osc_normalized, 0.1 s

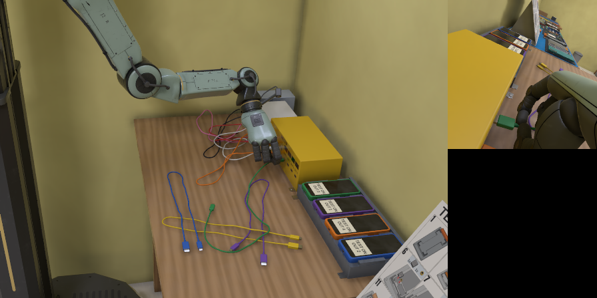R 631 14 36, 22 -10 -97, -5 -99 9, 0, tips 21 50 129, 29 64 132, 8 53 81, -13 50 72. Base. Camera 197 -1261 830, 19 85 -49, 98 -19 5

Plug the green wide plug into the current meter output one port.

[0.000, 0.000, 0.000, 0.000, 0.000, 0.000, 1.00, 0.000, 0.000, 0.000, -0.003, -0.010, -0.006, 0.000, 0.000, 0.000, 0.000, 0.000, 0.000, 0.000, 0.000, 0.000]
